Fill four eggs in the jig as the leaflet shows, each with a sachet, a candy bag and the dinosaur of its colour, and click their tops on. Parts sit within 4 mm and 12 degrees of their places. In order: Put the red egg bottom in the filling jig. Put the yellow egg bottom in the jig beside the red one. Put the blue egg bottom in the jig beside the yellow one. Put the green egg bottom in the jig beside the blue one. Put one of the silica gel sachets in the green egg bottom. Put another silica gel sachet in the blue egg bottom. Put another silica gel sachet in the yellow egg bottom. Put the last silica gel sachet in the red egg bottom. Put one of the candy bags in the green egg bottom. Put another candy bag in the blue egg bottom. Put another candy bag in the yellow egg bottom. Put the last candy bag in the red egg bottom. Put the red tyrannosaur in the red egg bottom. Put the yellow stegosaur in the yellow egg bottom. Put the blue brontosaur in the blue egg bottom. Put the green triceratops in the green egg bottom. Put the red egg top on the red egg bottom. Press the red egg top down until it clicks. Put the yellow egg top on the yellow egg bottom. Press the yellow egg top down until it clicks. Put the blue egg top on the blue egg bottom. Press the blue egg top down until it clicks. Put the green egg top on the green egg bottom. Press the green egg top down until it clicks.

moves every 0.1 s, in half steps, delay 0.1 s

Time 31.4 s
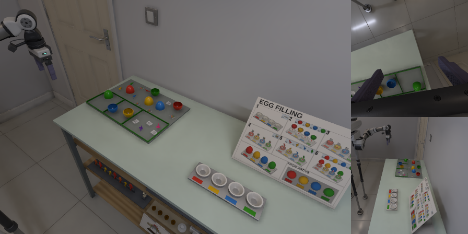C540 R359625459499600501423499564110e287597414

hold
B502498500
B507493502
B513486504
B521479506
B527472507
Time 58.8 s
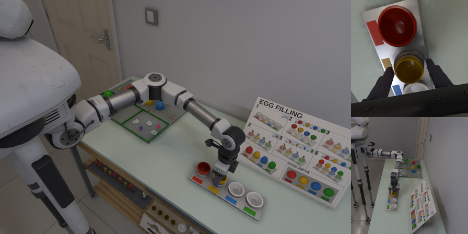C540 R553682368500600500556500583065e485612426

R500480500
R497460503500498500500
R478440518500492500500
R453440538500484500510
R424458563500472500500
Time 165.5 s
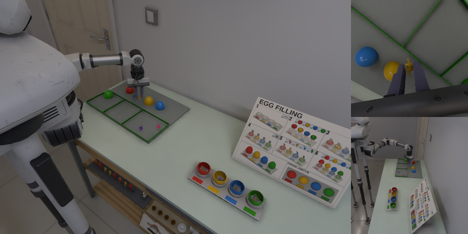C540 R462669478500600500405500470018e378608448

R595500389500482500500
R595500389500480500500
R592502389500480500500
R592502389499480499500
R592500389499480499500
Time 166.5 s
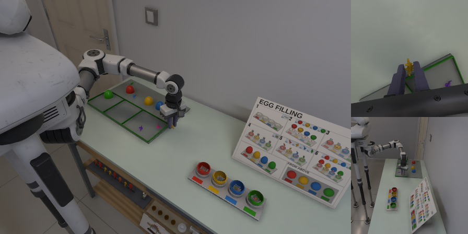C540 R507670422499600500420500440018e428605456

R592498389499480499500
R591500387499482499500
R592500389501482499500
R592500389501480499500
R591498390500480497500
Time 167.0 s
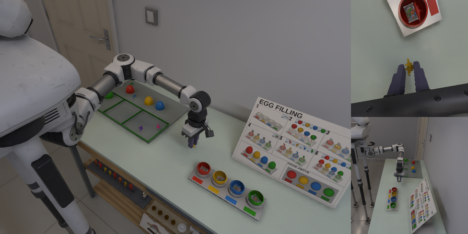C540 R530670394499600500431500427018e461604445

R588500393499482499500
R581502400499484499500
R566512419500486500500
R547522442501490499500
R526534470500494497500
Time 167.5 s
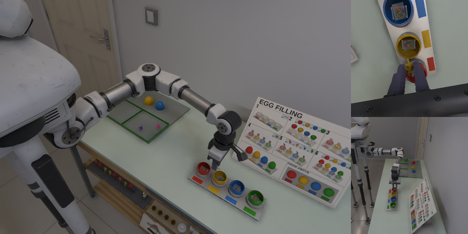C540 R550671370499600500443500418018e483606427

R511538488499498499510
R503526500499500499509
R501510501500500500500
hold
hold
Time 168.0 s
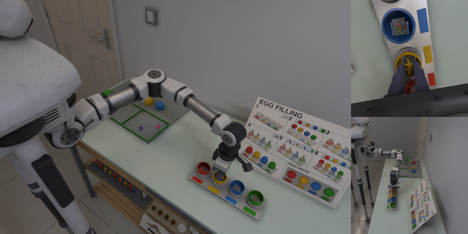C540 R553677368500600500444500417027e485609426

R499500501
hold
hold
hold
R500482500
R496464504500502500509
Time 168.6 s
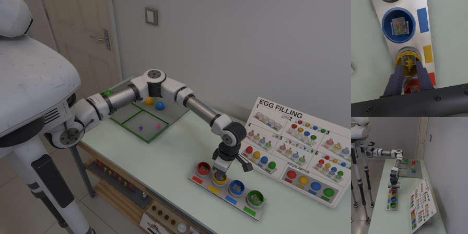C540 R552677368500600500444500417027e484608426

R475460532500506500500
R452470562500512500500
R433484591500518500500
R422494605500522500500e404500577
R416500611500524500500
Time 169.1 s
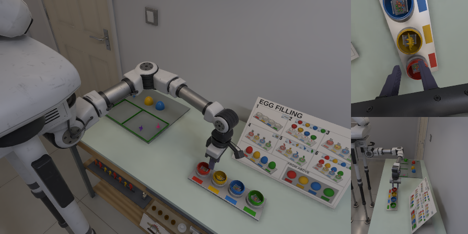C540 R542670381500600500436500423036e469604439

R415502612499524501500
R415500612500524503500
R416500611501524501500
R416500611501524501500
R415500612500524500500
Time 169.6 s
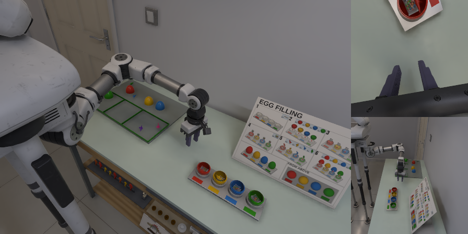C540 R521670409501600500422501438036e439605453

R415500612499524501500
R414500611499524501500
R415502610501524501500
R415502610501524501500
R416500611501524501500e399514493
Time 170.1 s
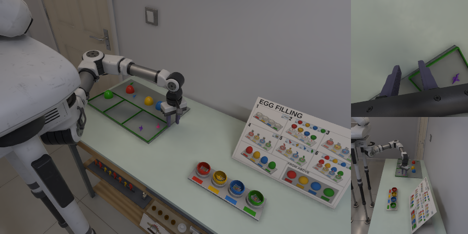C540 R500670437501600500410501456036e409606456

R415500612500524500500e405514487
R414500611500524500500
R414500611501522501500
R415498610501524501500
R415500610500524500500
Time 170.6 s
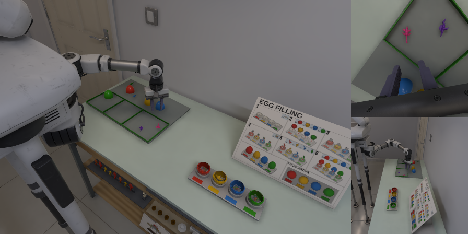C540 R479669465500600500403500475036e388608452

R415500610500524500500
R416500611500524500500
R416500611501524501500
R416500608501524501500
R423500598501522501500
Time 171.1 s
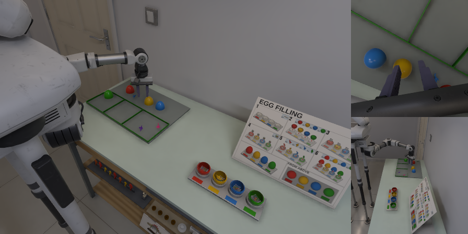C540 R458670493500600500400500495036e379610449

R433500585500518500500
R451500563500514500500
R467500543503510500500
R485500522503506500500
hold
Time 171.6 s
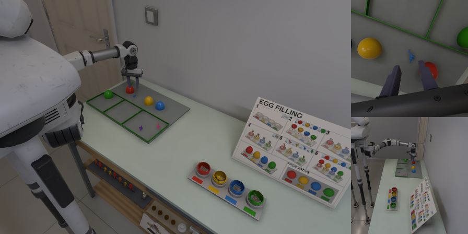C540 R444670510500600500400500509036e379610448

hold
hold
hold
R500512500500500500493
R500528497
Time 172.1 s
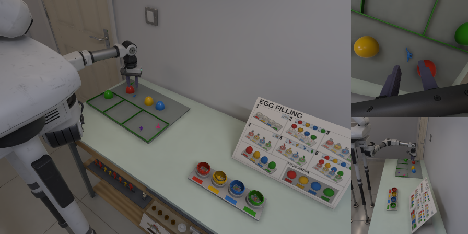C540 R444670511500600500400500509036e379611449

R500548497
R500560500
R500560500
R500550500
R499536499
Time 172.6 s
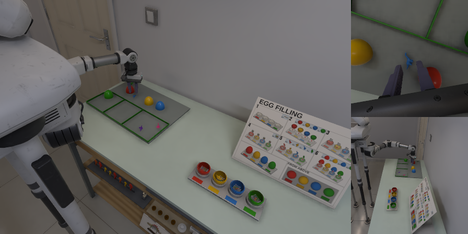C540 R444682510501600500400501509029e379617449

R500526500
R500516500
hold
hold
R500498500500500500483
